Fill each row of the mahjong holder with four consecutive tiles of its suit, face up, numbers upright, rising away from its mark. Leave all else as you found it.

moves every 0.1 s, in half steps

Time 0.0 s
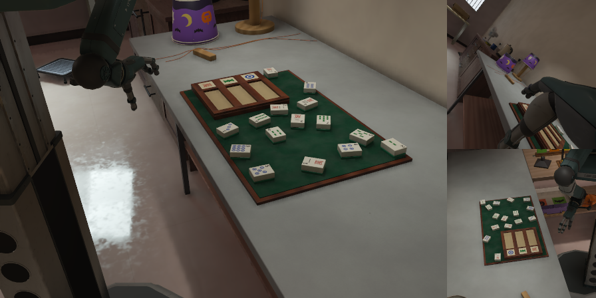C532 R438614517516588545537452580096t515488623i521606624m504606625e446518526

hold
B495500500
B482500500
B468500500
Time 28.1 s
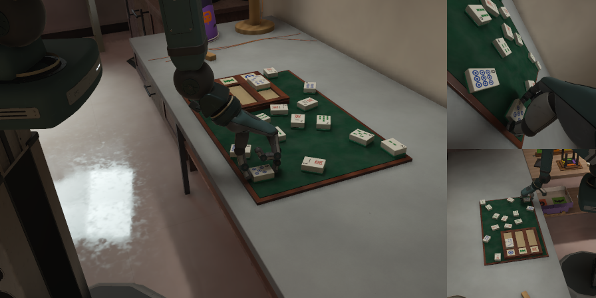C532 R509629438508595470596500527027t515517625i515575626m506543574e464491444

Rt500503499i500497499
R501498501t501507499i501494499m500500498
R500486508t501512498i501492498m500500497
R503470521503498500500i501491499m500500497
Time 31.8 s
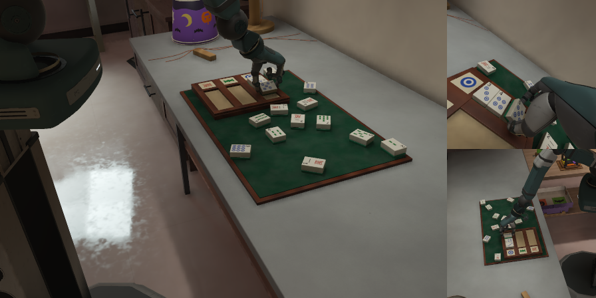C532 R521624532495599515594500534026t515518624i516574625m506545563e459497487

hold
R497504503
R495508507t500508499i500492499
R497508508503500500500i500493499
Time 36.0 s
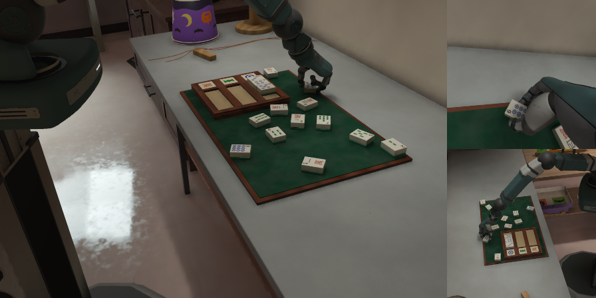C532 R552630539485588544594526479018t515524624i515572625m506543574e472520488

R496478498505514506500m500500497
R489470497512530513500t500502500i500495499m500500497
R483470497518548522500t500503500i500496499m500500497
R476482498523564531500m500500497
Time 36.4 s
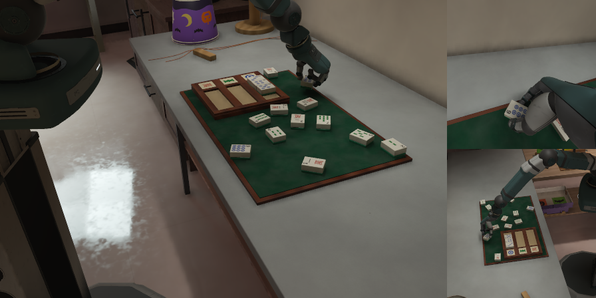C532 R550624539487583555585538462019t515523624i515570625m506543570e470515487

R475496499524574532500t500506499i500495499
R476508501522570529500
R479516501515558525500m500501499
R485520498509538516500
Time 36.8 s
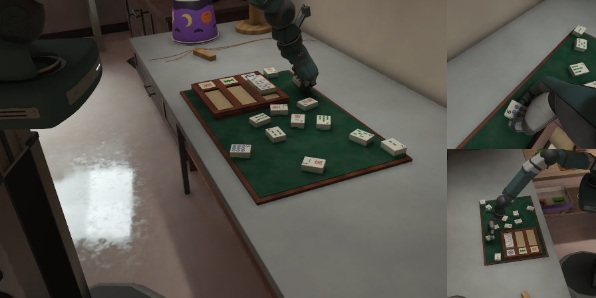C532 R546625540503572569548560436018t515524624i515570625m506544568e468513489

R493520498505520509500
R497514500501508504500
R500506500
R500502500
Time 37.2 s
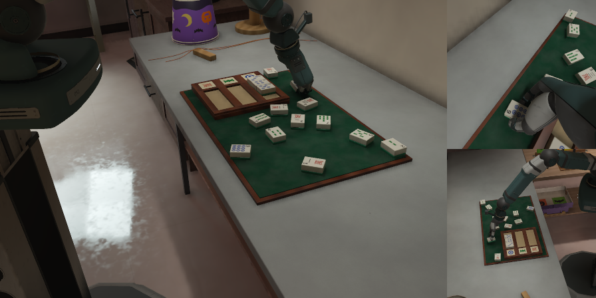C532 R545628540506571570539563433018t515524624i515570625m506544567e469515489

hold
hold
Rt500503500i500497500
R500498500t501500500i500499500
Rt500498500i500502500
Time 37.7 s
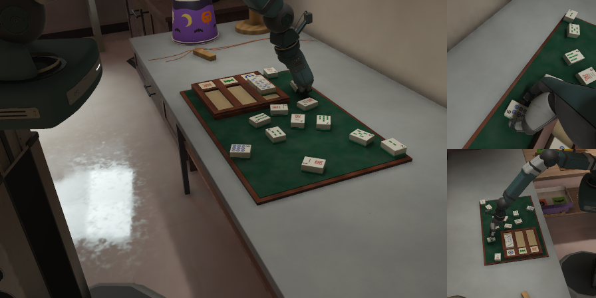C532 R545628540506571570539563433019t515523625i515570626m506544567e469515489

R500496500t500496500i500504500
R500486500500494497500
R500472500497484494500t500499500i500501500m500500501
R501458501491464487500t500492500i500507500m500499504
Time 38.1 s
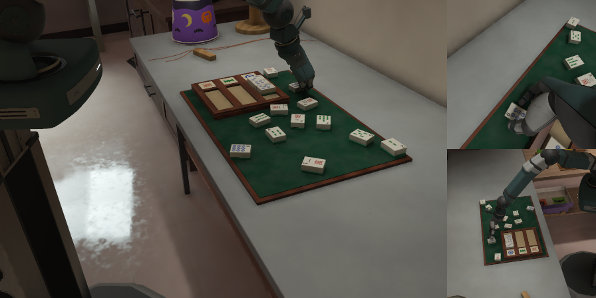C532 R545623540503572569547560436024t515520625i515574626m506544568e468513489

R503452503484442480500t500493500m500499505
R504462507480424472500m500500505
R501478510474414466500
R501488513469408463500m500500502
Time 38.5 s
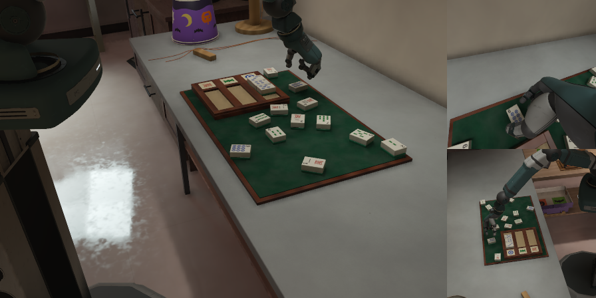C532 R545617541484584552587537467034t515514625i515580626m506544573e466508488

R498494513467408462500
R497498514465410462500
R494502514463412460500
R494514511466422463500
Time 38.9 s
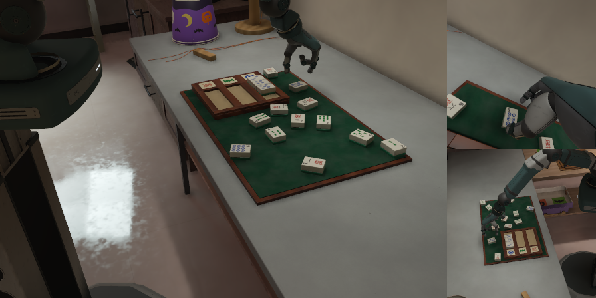C532 R544617542488598516597508525034t515513625i515580626m506543574e465508489

R494526511470434468500
R495530507480458478500
R497526503489478488500
R499516501496492496500
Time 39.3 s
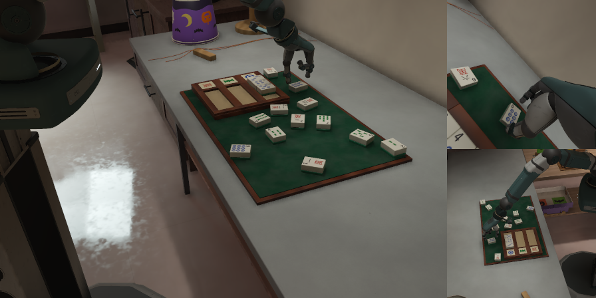C532 R544623543499600501587500550034t515513625i515580626m506543574e466510491

hold
hold
hold
R500510500
R501522499501502499500
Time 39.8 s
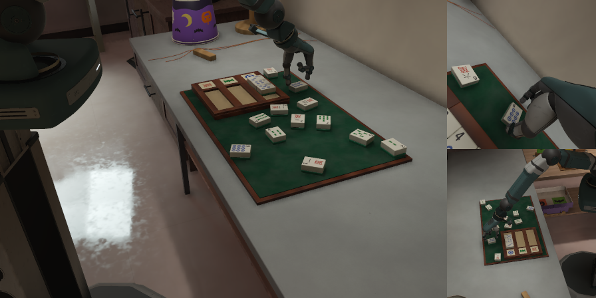C532 R544625543499600501587500549034t515513625i515580626m506543574e466512491

R501524499
R499522499t500505500i500494500
R499514499
R500506500t500505500i500494500
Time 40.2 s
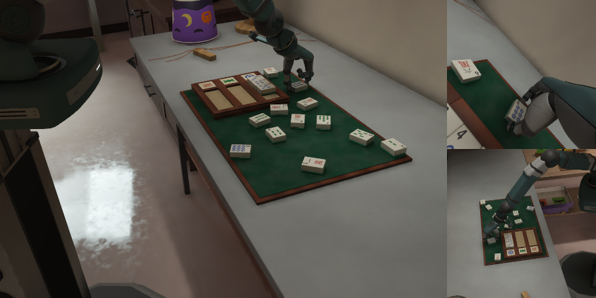C532 R544629543499600502587499549028t515517625i515576626m506543574e467514492

Rt500504500i500494500
Rt500501500i501497500
Rt500505499i501494499m500500499
R499498499t501509498i502490498m500500497
R492486494500502503500t501511498i501489498
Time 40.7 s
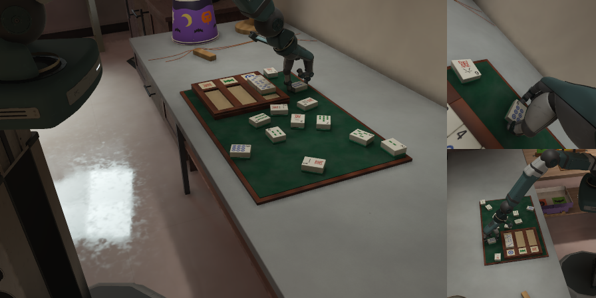C532 R544629543499600502587499549026t515517624i515574626m506543573e467515492

R482470484500504506500t501512498i501489498m500500497
R460450463501510510500m500500497
R437440444502516514500m500500497
R426452435499518517500m500500497
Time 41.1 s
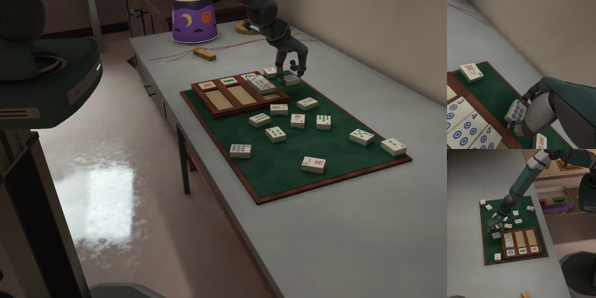C532 R536620536493600503590505543025t515518624i515573626m506543569e462502488

R430474437499516517500
R451496453499512514500m500500497
R473510473500508508500
R488512490m500500497
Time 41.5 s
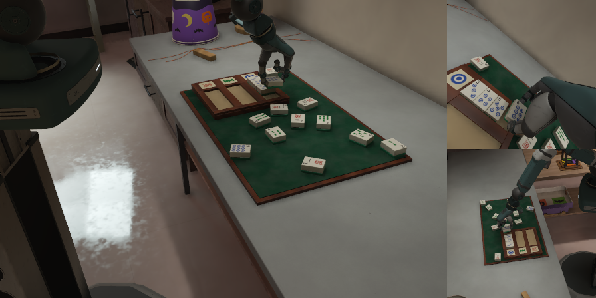C532 R524617526485599504593513534025t515518624i515573625m506543565e458494483

R497506497
R501500499499500501500
R501500499m500501499
hold
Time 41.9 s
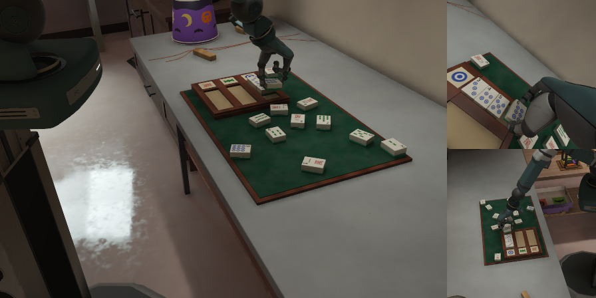C532 R524618525484599504593514534026t515518624i515573626m506544563e458494483

hold
R500512500501500499500
R500522503
R500520506501502499500
